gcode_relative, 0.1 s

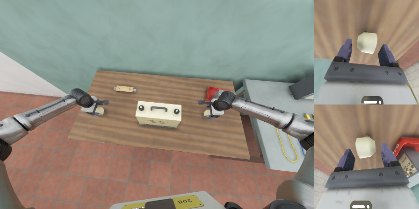R 417 -386 81, 0 0 -100, 98 -21 0, 70. L 522 364 81, 0 0 -100, -98 22 0, 70. Base. Head -7 66. Camera 219 -7 738, 41 -5 -91, -11 -99 0

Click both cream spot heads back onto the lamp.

T1 G91 G1 X-0.4 Y-0.4 Z-12.0
T2 G91 G1 X0.6 Y0.8 Z-12.3
